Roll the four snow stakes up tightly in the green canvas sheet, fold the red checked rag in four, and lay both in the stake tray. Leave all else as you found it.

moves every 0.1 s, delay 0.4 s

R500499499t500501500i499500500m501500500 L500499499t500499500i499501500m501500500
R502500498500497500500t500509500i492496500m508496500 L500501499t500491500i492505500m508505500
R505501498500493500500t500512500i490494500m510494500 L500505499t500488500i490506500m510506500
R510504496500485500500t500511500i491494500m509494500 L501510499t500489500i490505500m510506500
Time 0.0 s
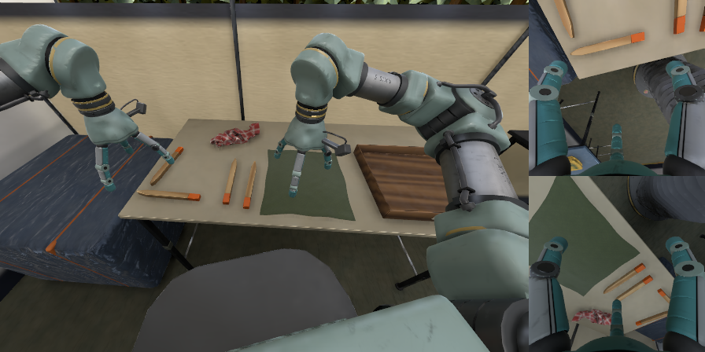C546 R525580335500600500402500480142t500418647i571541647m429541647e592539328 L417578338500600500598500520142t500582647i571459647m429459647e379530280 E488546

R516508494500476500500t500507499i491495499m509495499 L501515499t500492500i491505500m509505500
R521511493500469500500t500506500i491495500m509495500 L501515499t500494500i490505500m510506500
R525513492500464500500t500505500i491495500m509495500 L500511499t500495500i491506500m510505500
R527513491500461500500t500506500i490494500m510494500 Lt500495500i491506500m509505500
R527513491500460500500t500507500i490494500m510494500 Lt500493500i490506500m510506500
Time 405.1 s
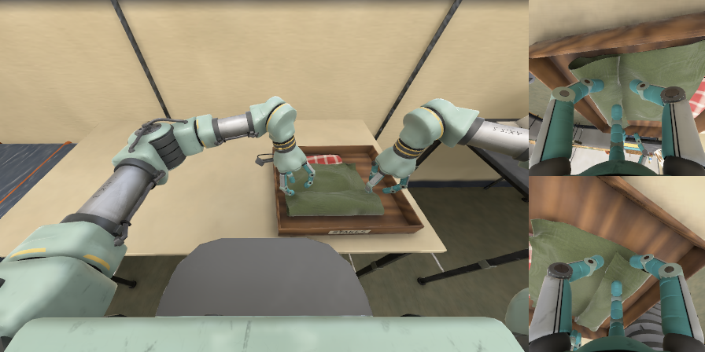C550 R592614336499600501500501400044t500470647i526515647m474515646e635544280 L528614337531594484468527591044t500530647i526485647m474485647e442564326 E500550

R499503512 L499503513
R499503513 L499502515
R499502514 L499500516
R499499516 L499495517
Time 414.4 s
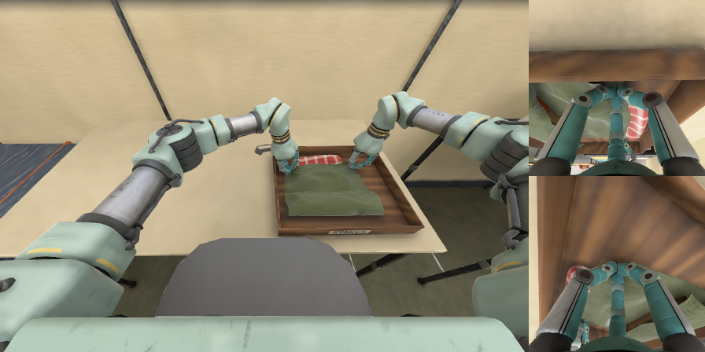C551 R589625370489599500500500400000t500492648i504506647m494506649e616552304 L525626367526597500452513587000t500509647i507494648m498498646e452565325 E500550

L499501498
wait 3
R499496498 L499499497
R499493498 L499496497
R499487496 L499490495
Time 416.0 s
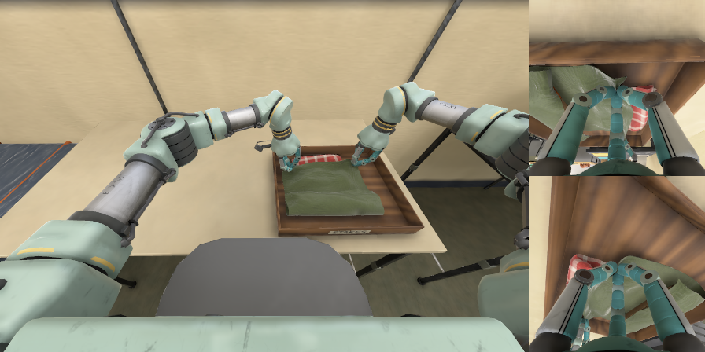C551 R589617368489599501500500400000t500492648i504506647m494506649e618548301 L526618364526597500452513587000t500509647i507494648m498498646e450561326 E500550

R499498498
hold
R499497498 L499498498
R500493496 L499494496
R501488493 L500490494
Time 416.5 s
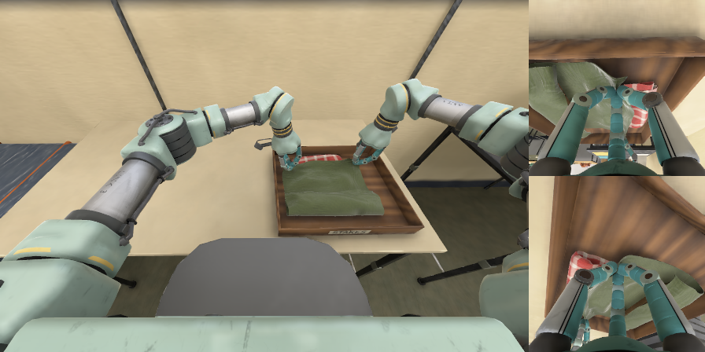C551 R589615367489599500500500400000t500492648i504506647m494506649e619547301 L526616363526597500452513587000t500509647i507494648m498498646e450559326 E500550

R503479487 L500483489
R504472482 L501476484
R505466475 L501471477
R505463470 L502468473
R505464466 L501469470
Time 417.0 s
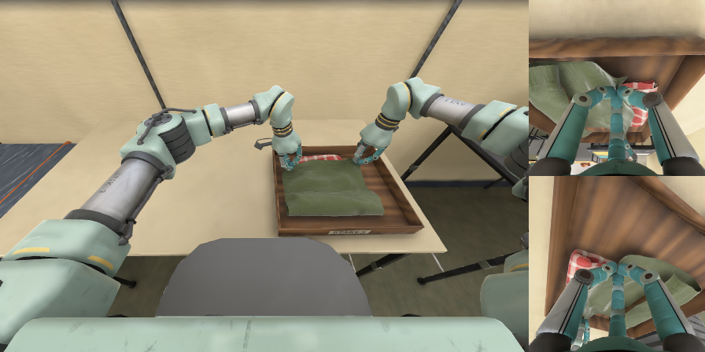C551 R589613366489599500500500400000t500492648i504506647m494506649e620546299 L526615362526597500452513587000t500509647i507494648m498498646e449558326 E500550

R504466464 L501471468
R503470460 L500474464
R502473457 L500476461
R502478454 L500480458
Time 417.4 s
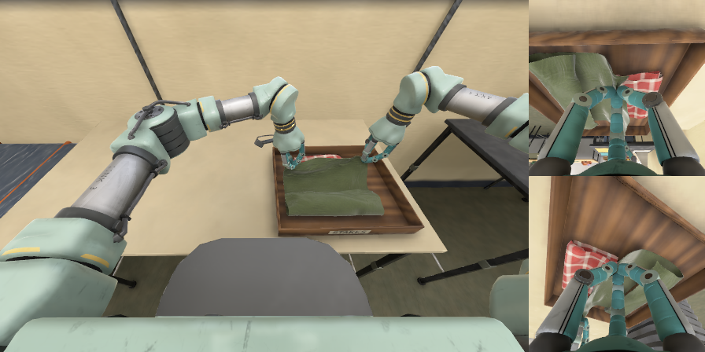C551 R591604360489599501500501400000t500492648i504506647m494506649e624542295 L526607356526597500452513587000t500509647i507494648m498498646e447555327 E500550

R502482451 L499484457
R501488451 L499490458
R500495451 L499496459
R499502452 L499503459
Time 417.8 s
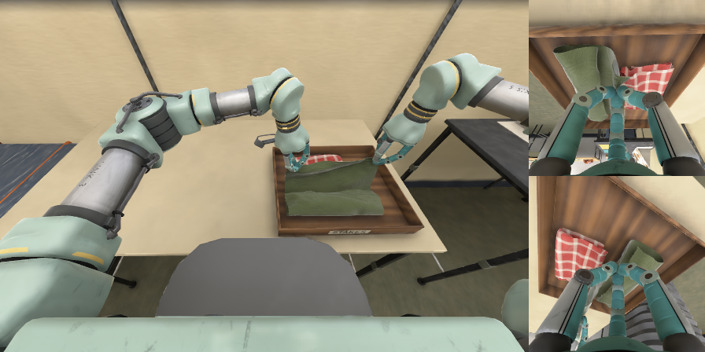C551 R592596348489599501500501400000t500492648i504506647m494506649e630538286 L527600346526597500452513587000t500509647i507494648m498498646e444550327 E500550

R499509452 L499508460
R499515454 L499513461
R499520457 L499517464
R499527461 L499522467
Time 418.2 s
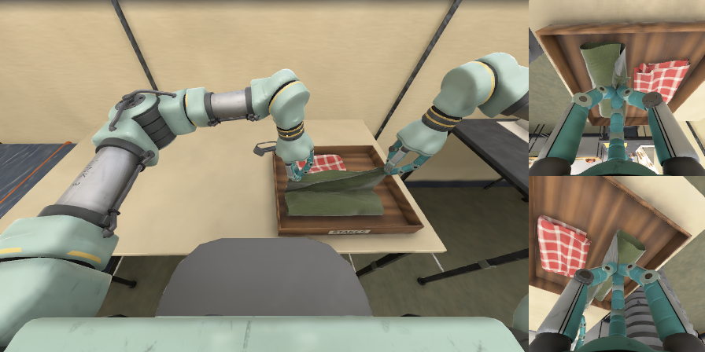C550 R592593333489599501500501400000t500492648i504506647m494506649e638539274 L527597333526597500452513587000t500509647i507494648m498498646e442549327 E500550

R499532465 L499527470
R499535470 L499529474
R499535475 L499529479
R499531482 L500524484
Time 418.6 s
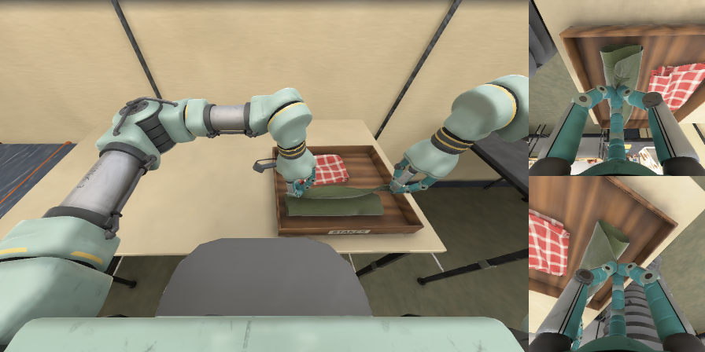C550 R592598320489599501500501400000t500492648i504506647m494506649e642543264 L527602322526597500452513587000t500509647i507494648m498498646e442553327 E500550

R499524487 L499519489
R499515493 L499512493
hold
L499502498
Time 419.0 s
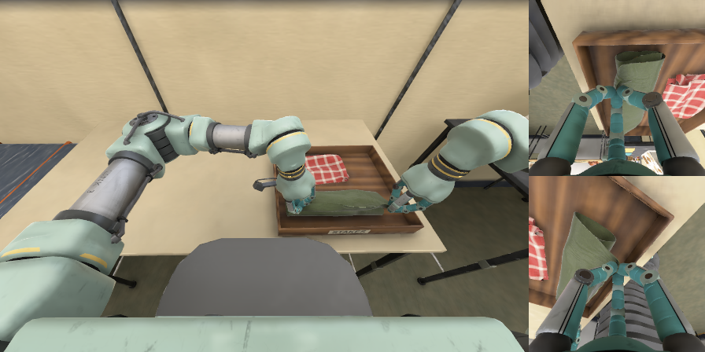C550 R592609312489599500500500400000t500492648i504506647m494506649e644547258 L527611315526597500452513587000t500509647i507494648m498498646e442560327 E500550

hold
hold
hold
R499500498 L499500498
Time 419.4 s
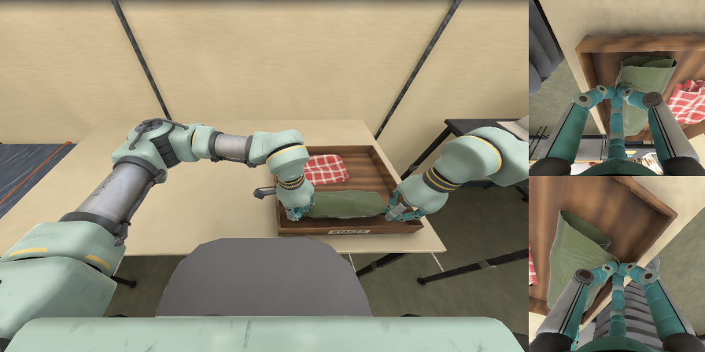C550 R592613311489599500500500400000t500492648i504506647m494506649e644549257 L527614314526597500452513587000t500509647i507494648m498498646e443562326 E500550

R499501498t500515492i487489490m518487487 L499501498m512507492
R499503498t500508494i494493493m511491491 L499502497t500494495i492506493m504503495
R499504498t500493497i507501498m496500496 L499503496t500508499i506498498m489494500
Rt500484499i516506500m486506498 Lt500517499i516493499m480488501
R499502498t500484500i517507501m484507499 L499502497t500517501i516492501m480488502
R499500498t500489500 L499500497t500511500
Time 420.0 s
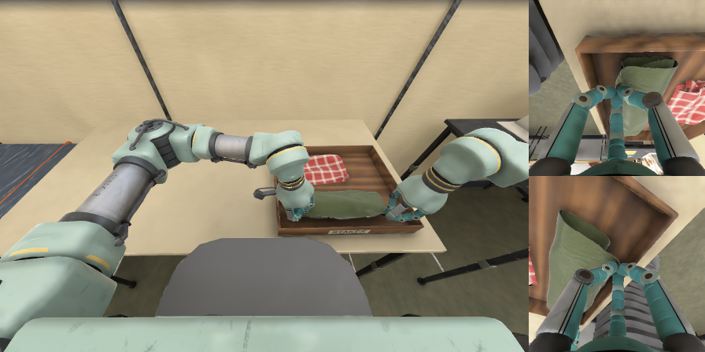C550 R592614310489599500500500400000t500492648i504506647m494506649e644549257 L527614314526597500452513587000t500509647i507494648m498498646e443563326 E500550

R499499497i505503500m495503500 L499499496
R499499494t500499500 L499498494i502499500m498499500
R499498492 L499498491t500501500
R499498489 L499498488
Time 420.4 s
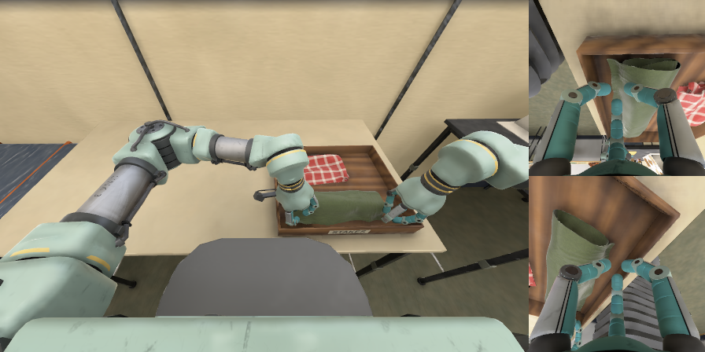C550 R592615310489599500500500400029t500477647i519511646m481511646e644549257 L527616313526597500452513587033t500525647i521488647m479488646e443564326 E500550

R499498487 L499498486
R499499484 L499498483
R499498483 L499498481
R499495483 L499496480i503498501
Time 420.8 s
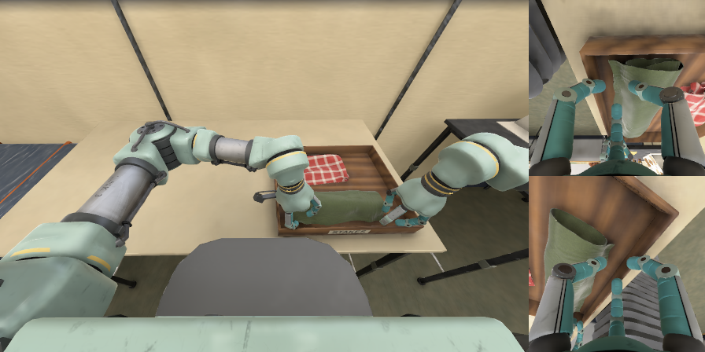C550 R592615309489599500500500400034t500474647i522513646m479513646e644549256 L527616312526597500452513587039t500528646i524486647m476486647e443564326 E500550

R500490485 L499494480i504496502
R499482490 L500487483i505496502
R499477494 L500480487i501499500
R499477497 L500477492
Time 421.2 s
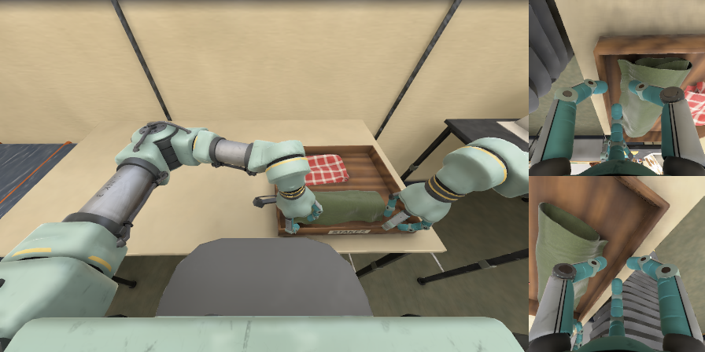C550 R592615305489599501500500400034t500474647i522513646m479513646e645550252 L527615307526597500452513587037t500528646i521489645m476486647e445564326 E500550

R499482499 L499479495
R499488499
hold
L499496499
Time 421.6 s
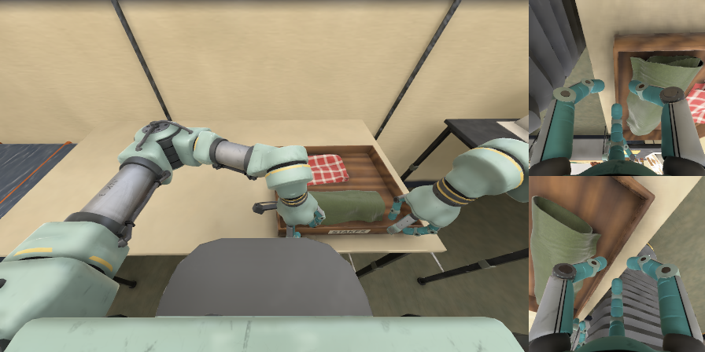C550 R592611302489599501500501400034t500474647i522513646m479513646e646549250 L527612303526597500452513587040t500528646i525485647m476486647e446561327 E500550

hold
hold
hold
R498497502499500500500t500496500i504502500m496502500 L500497502499501501500t500505500i504498500m496498500
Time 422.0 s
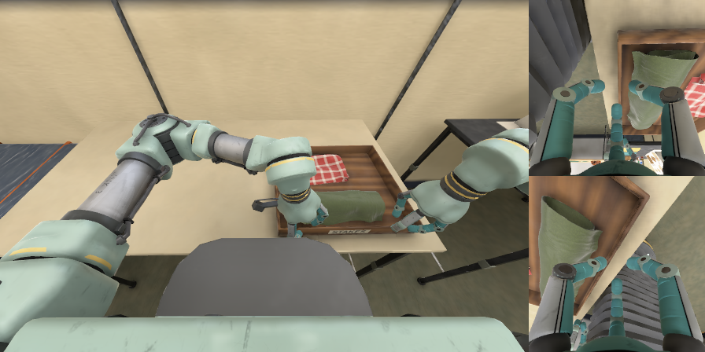C550 R592607302489599500500500400034t500474647i522513646m479513646e646549250 L527608302526597500452513587040t500528646i524486647m476486647e447559327 E500550

R497495505497500499500t500487500i511506500m488506500 L502495505497503501500t500513500i511494500m489494500
R494491511494500499500t500480500i518510500m482510500e494490526 L504492511495506501500t500520500i517490500m482490500
R492488516492499498500t500476500i522513500m478513500e492486535 L506489516493509501500t500524500i521488500m478487500
R490487520490499498500t500475500i524514500m477514500 L507487520492511502500t500525500i523487500m476486500
R490487521490499498500t500476500i523513500m477513500 L508487520491511502500t500521500i521488500m479488500
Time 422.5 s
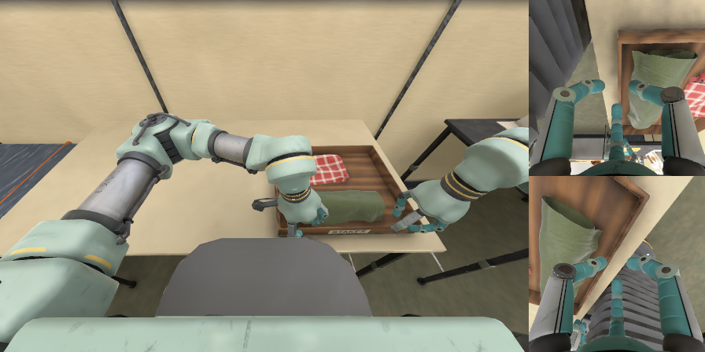C550 R592607302489599500500500400039t500472647i524514646m477514646e646548251 L527607302526597500452513587045t500531646i527485647m474485647e447559327 E500550

R491489519490500498500t500483500 L508489519492511502500t500514499
R492491517491500498500t500491499 L507492517492510502500t500507500
R492495514492500498500 L506495515493509502500m498499499
R493498512493500498500 L505498513494509501500
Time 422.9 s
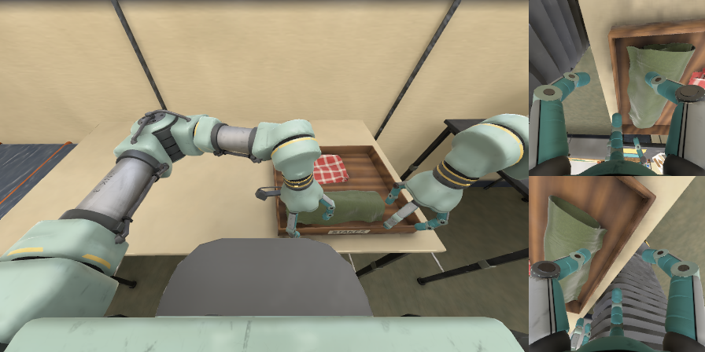C550 R590605306490599493500493400091t500446647i546527647m454527647e644546258 L528605306524597492458518589096t500557647i548472647m452472647e447557327 E500550

R493500510493500498500 L504500511494508501500
R494501510494499499500 L504502510494508501500
R494502510494499499500 L504502510494507501500
R494502509494499499500 L504502510495507501500
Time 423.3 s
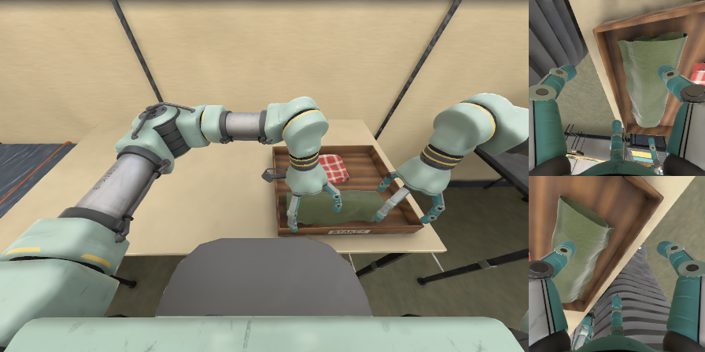C550 R588602311493598483500483402125t500429647i561535647m439535647e639542271 L531602311520596480468525591126t500571647i561465647m439465647e450554327 E500550

R494502509494500499500 L504502510495507501500
R494501509494500499500 L503502510495507501500
R494501510494500498500 L503502510495507501500
R494502510494500498500 L503502510495507501500
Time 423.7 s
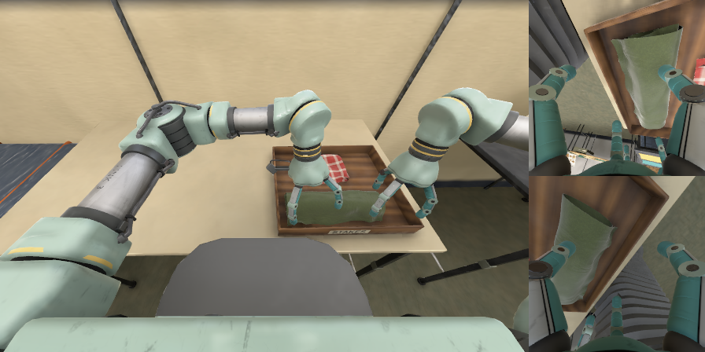C550 R587603314494597476501476403125t500429646i561535647m439535647e636541277 L533603315517595473476531592126t500571647i561465647m439465646e453554327 E500550

R494502510494500498500 L504502511495508502500
R493502510494499499500 L504502511494508502500
R494502510494500499500 L504503511494508502500
R494501510494499499500 L504502510494507501500
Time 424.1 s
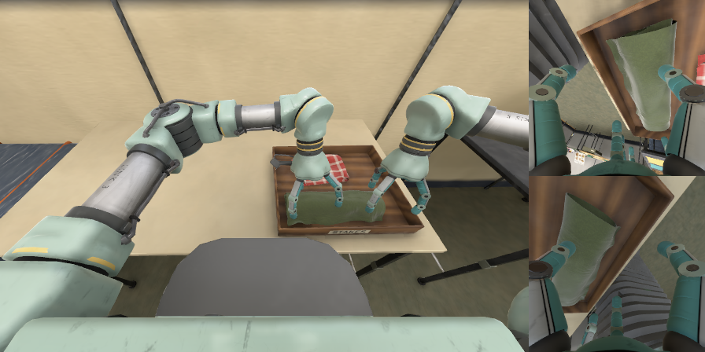C550 R585603317495595470500470404125t500429646i561535647m439535647e634540281 L534604317514594467481535592126t500571647i561465647m439465646e456553327 E500550

R494501509495500499500 L504503510495507501500
R494501509495500499500 L504502509495507501500
R494502509495500499500 L503502510495507501500
R494502509494500498500 L503502509495507501500
